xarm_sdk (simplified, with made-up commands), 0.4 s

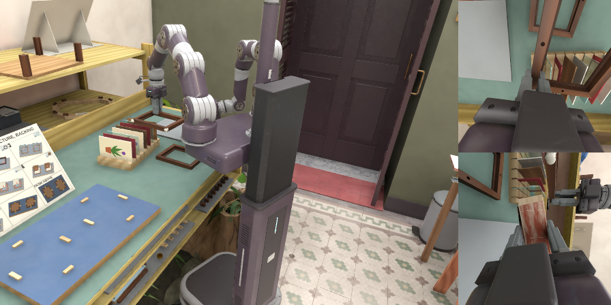R 415 -97 158, 58 77 -27, 7 28 96, 49. L 503 58 187, 0 0 -100, -28 96 0, 15. Base. Camera -789 947 786, 60 -65 -46, -71 -70 6
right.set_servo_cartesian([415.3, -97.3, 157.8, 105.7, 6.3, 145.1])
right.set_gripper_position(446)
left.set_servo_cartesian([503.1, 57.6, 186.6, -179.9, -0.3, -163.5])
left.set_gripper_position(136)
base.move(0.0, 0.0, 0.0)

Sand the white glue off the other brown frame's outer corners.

right.set_servo_cartesian([351.4, -27.7, 177.8, 91.9, 0.2, 168.8])
right.set_gripper_position(371)
left.set_servo_cartesian([500.9, 60.7, 187.7, -180.0, -0.9, -168.5])
left.set_gripper_position(2)
